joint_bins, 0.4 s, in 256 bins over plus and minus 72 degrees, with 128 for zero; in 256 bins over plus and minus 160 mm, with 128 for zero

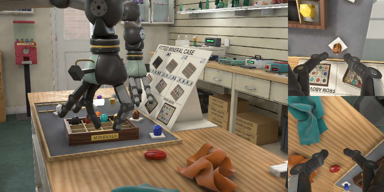R joints 132 65 -133 128 -76 10 19, 408 -340 144, 1 0 -100, -63 78 -1, 32, tips 0 -26 145, 23 103 129, 0 24 147, -23 103 129. L joints 98 13 -112 68 -70 18 51, 633 80 82, 0 -9 -100, 8 99 -9, 32, tips 0 25 145, 23 -103 129, 0 -24 147, -23 -103 129. Torso joints 780. Base. Camera 230 -982 345, 37 90 -21, 93 -38 1

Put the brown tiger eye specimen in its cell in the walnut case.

128 128 128 128 128 128 128 64 128 128 128 128 128 128 128 128 128 128 128 128 127 127 128 127 129 128 127 70 128 130 128 128 128 128 128 126 128 128 128 128 128 128 128 128
